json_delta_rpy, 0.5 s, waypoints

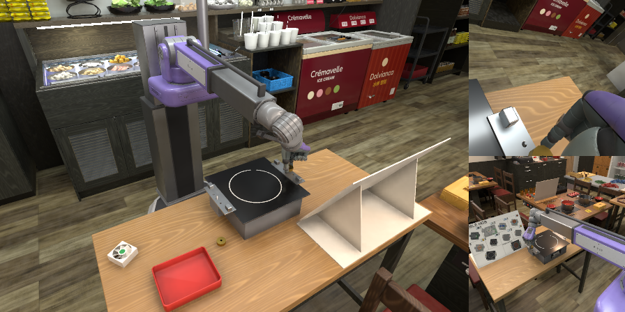R 715 65 116, -1 -1 -100, -42 91 -1, 8, tips 15 28 122, 16 68 123, 7 33 70, -8 29 65, -17 31 57. Base. Camera 1265 -534 668, -70 47 -54, 56 83 0

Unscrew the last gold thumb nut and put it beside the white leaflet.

{"arm": {"position": {"x": 0.1, "y": 0.4, "z": 0.2}, "rotation": {"roll": 0.4, "pitch": -0.4, "yaw": -67.0}, "grip": 0.19, "thumb": {"thumb_x": 0.1, "thumb_y": -6.3, "thumb_z": 0.0}, "index": {"index_x": -0.2, "index_y": 4.8, "index_z": 0.0}, "middle": {"middle_x": -0.5, "middle_y": 1.6, "middle_z": 10.1}, "ring": {"ring_x": -0.8, "ring_y": 1.0, "ring_z": 9.6}, "little": {"little_x": -0.2, "little_y": -0.1, "little_z": 8.4}}}
